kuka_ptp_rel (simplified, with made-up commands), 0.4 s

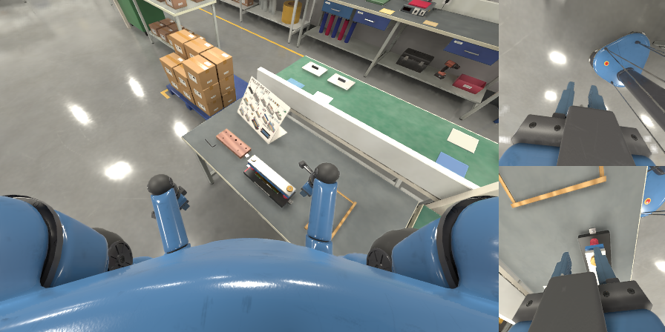R joints 10 -9 125 0 -108 127, 387 -267 202, 13 -2 -99, -68 73 -10, 45. L joints 20 -14 125 0 -111 -57, 324 304 179, 0 0 -100, -60 -80 0, 30. Torso joints 839. Base. Head 0 60. Camera 96 0 928, 50 0 -87, 0 -100 0

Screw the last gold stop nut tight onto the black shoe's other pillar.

R: PTP_REL {A1 17.73, A2 -1.65, A3 0.60, A4 0.24, A5 -1.25, A6 -47.99}
